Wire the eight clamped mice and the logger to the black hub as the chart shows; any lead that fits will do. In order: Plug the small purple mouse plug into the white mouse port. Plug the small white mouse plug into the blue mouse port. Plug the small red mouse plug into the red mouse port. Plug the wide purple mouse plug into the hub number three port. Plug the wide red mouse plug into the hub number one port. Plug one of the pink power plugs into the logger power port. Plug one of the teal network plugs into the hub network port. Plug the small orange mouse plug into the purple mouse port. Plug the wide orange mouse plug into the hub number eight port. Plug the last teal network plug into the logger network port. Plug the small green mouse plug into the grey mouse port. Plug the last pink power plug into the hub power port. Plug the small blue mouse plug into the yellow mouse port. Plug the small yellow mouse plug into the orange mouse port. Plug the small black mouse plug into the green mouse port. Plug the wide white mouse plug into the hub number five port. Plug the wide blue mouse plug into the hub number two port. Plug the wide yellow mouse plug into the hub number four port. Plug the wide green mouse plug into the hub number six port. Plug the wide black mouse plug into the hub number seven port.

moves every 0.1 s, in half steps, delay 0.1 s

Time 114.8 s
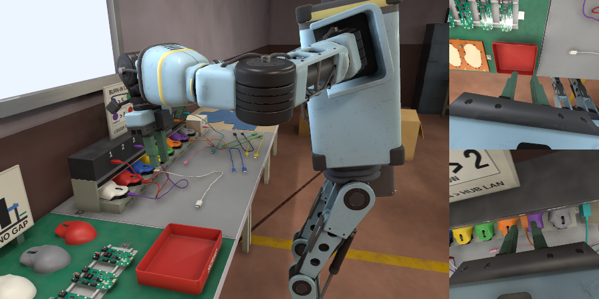C521 R445589606458590505511500599027e544549624 L459573422514599494540500592028e514523380

R574508483500416498500
R570516482500414498500
R567520481498414499500
R569526480498414499500
R570530482500414500500
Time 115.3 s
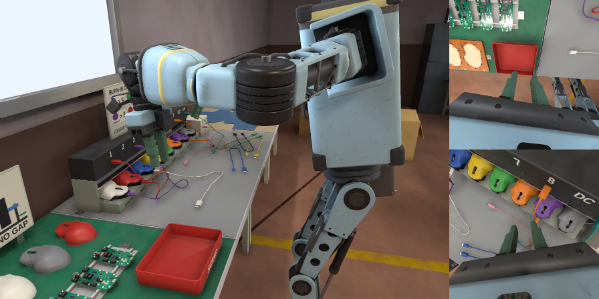C521 R464592601467591474439500579027e558549634 L459573423514599494540500592028e514523380

R570536482500414500500
R568540483500414500500
R554558486500432500500
R531586490500460500500e499522486
R513592495500484498500
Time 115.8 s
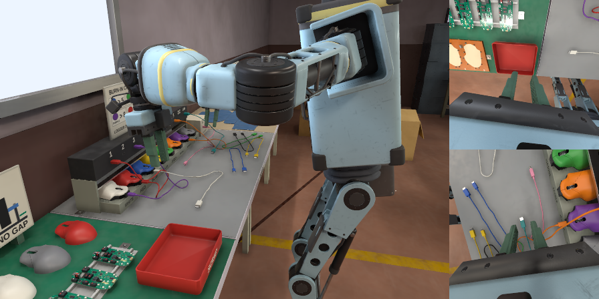C521 R480605597491591459402500521027e561553633 L459573423514599494540500592028e514523380

R504574499
R502546500
R500520500
hold
hold
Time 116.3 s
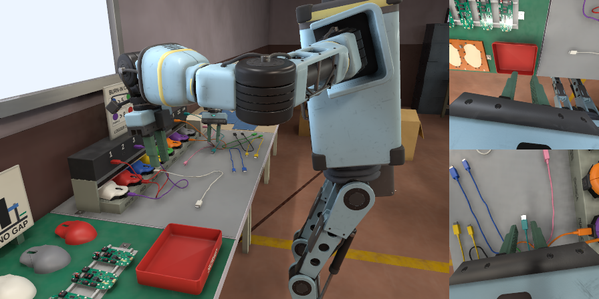C521 R481618596493591458402500518027e560556631 L459573423514599494540500592028e514523380

R500502500
R502518500500502500500
R501536498502506501500
R503546497502508501500
R501542498
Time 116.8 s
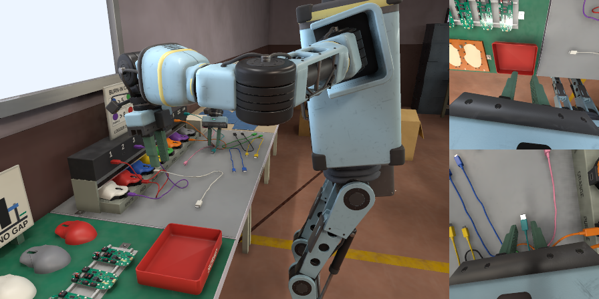C521 R481625596491591460402500521027e561559629 L459573423514599494540500592028e514523380

R500534500500502500500
R500524500
R500512500
hold
hold
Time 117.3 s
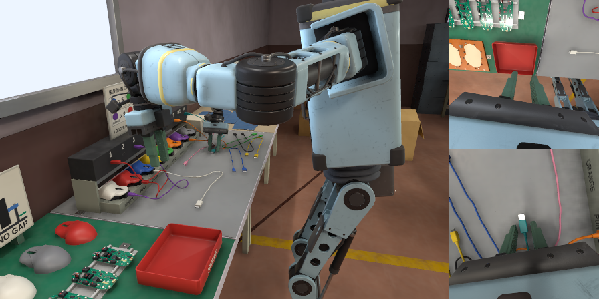C521 R481630596490591460402500522027e560561628 L459573422514599494540500592028e514523380

hold
R500506500500500500472
hold
hold
hold
R500502498
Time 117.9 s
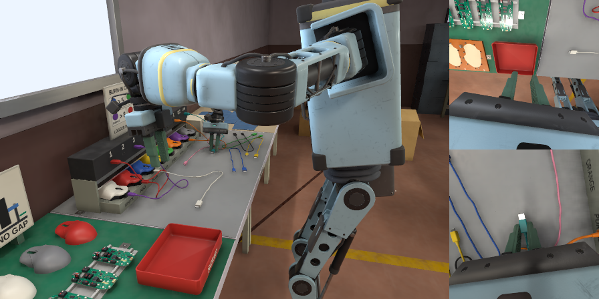C521 R481630596490591459403500522014e560561628 L459573423514599494540500592028e514523380

R500476498
R500440500
R497400505500502500500
R501386510500506500500
R502396541500526500500e525450543
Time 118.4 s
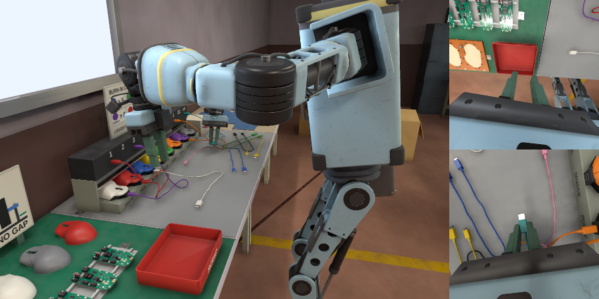C521 R481615596490591460403499523013e562554633 L459573423514599494540500592028e514523380

R505418577500546498500
R506450608498562499500
R506474620498572500500
R507488626500578500500
R507488628500578500500
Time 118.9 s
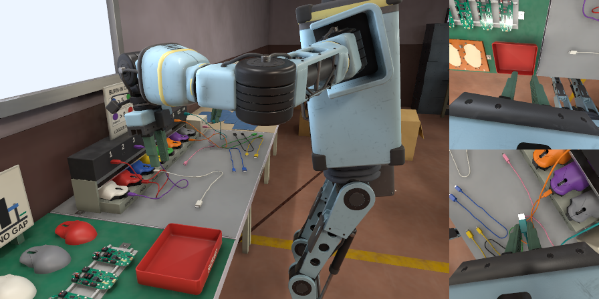C521 R483599620472591469427500568013e576545643 L459573423514599494540500592028e514523380

R507498628500578500500
R507512626500576502500
R507532620500572502500
R506548614500570500500e504504499
R500562607502566500500e483516492
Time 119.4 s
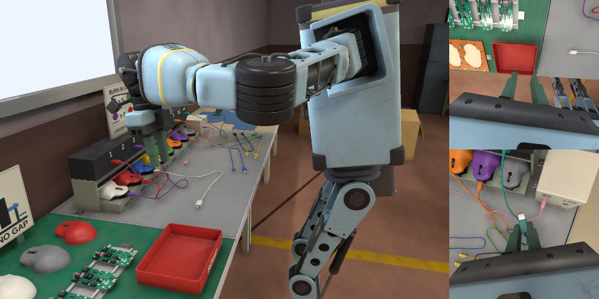C521 R485602654458591494488501599013e583542645 L459573423514599494540500592028e514523380

R489564598502558500500e465528484
R473556566502538500500e449532476
R459540533502518500500
R466518511
hold
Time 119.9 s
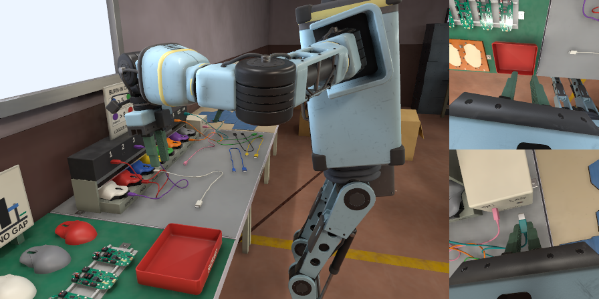C521 R479615672459591510525500597013e572549640 L459573423514599494540500592028e514523380

hold
hold
R498512499
R492520500
R486516501
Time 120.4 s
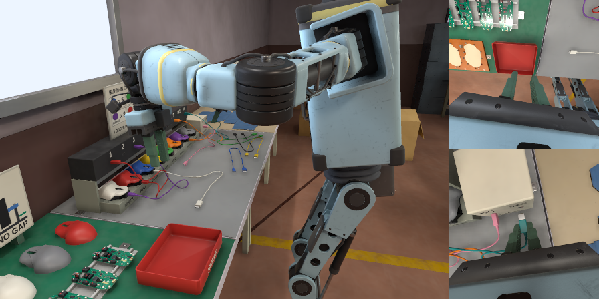C521 R478617672459591510524500597013e570550639 L459573423514599494540500592028e514523380

R484506502500500502500
R486504501
R486506503
R477502506
R468500506
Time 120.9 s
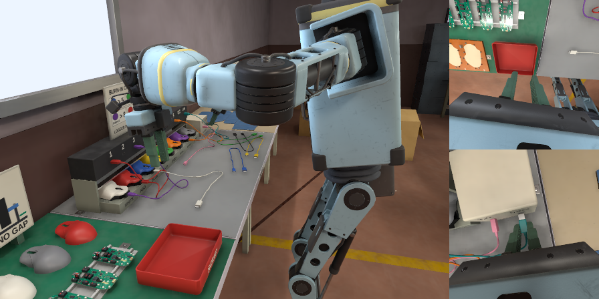C521 R475619673459590510524500597014e565551636 L459573423514599494540500592028e514523380

hold
R486502501
hold
hold
R492502500
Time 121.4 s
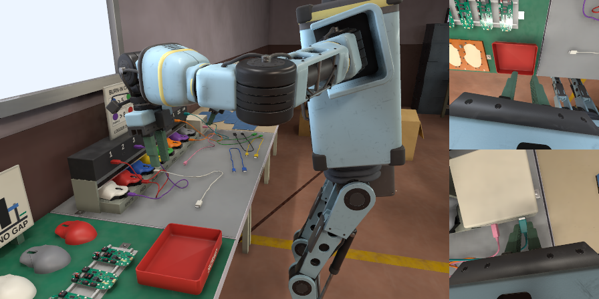C521 R473619674459591510524500597013e562551635 L459573423514599494540500592028e514523380

hold
hold
R492504500503500512500
R490506501505500519500
R486504501
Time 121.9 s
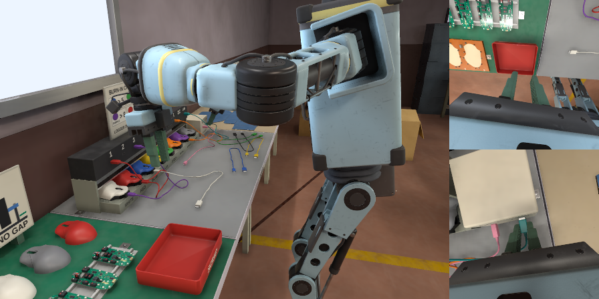C521 R473619674455588512524500597013e566552636 L459573422514599494540500592028e514523380

R480502503500500506500
hold
hold
R491502498
R500502498
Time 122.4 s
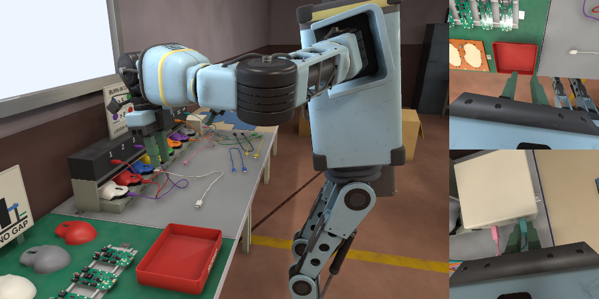C521 R472619674452587512525501597013e565552636 L460573422514599494540500592028e514523380

hold
R499500496
hold
hold
R499500496500498500512
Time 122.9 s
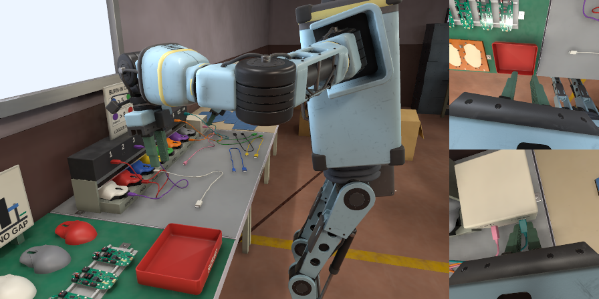C521 R472619674451586512525500597013e567552636 L459573423514599494540500592028e514523380

hold
hold
hold
R500496502
R502474501
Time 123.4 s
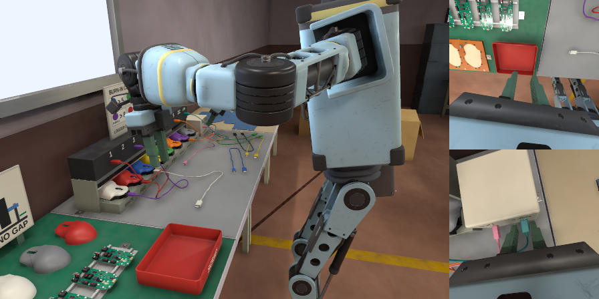C521 R472619674451586512524500597025e567552636 L459573423514599494540500592028e514523380

R506444500
R510414499
R516396498500502500500
R523394494500510500500e544448534
R534410489500520498500e547454530
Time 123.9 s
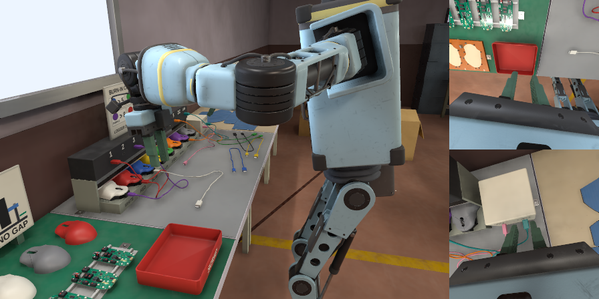C521 R475599673451586513526500597025e576543644 L459573423514599494540500592028e514523380

R555458480497540497500e551486516
R570504476497560497500e554518503
R582528473497572495500e549524498
R588534472497580495500
R592534471495584497500
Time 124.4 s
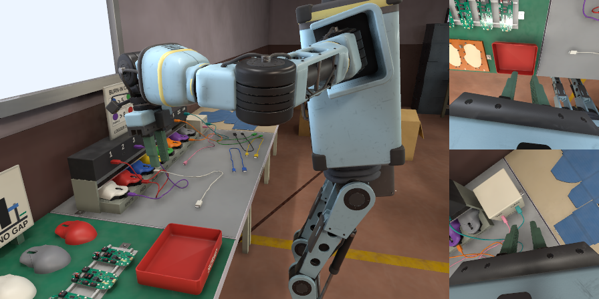C521 R492595667465588532567500574025e589544646 L459573423514599494540500592028e514523380

R596536470495584497500
R597536469493584496500
R597538467493586496500
R597538467493588498500
R597538467494586500500
